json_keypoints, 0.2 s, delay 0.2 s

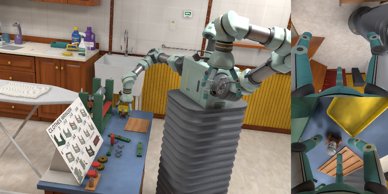R 293 -504 40, 0 0 -100, -96 28 0, 65, tips 0 -56 147, 29 17 148, -28 16 148. L 271 408 528, 0 0 -100, 0 -100 0, 142, tips 0 82 147, 71 -41 147, -71 -41 147. Base. Camera 898 1199 840, -38 -86 -35, -92 37 9
{"right": {"points": [293.2, -504.2, 160.5, 333.8, -515.6, 40.3, 251.8, -491.7, 40.7], "thumb": [0.0, -56.5, 146.5], "index": [28.8, 17.0, 148.3], "middle": [-27.8, 16.2, 148.4]}, "left": {"points": [271.6, 407.7, 648.2, 271.4, 326.5, 528.3, 271.4, 488.6, 528.2], "thumb": [0.0, 82.0, 146.6], "index": [71.1, -41.0, 146.5], "middle": [-71.1, -41.0, 146.5]}, "base": [0.0, 0.0, 0.000]}

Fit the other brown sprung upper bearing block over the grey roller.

{"right": {"points": [292.4, -504.1, 151.2, 328.5, -514.3, 31.2, 256.2, -493.2, 31.3], "thumb": [0.0, -56.8, 146.5], "index": [22.3, 12.7, 148.3], "middle": [-20.4, 11.8, 147.5]}, "left": {"points": [271.1, 407.9, 648.3, 270.9, 326.6, 528.5, 270.8, 488.7, 528.1]}}
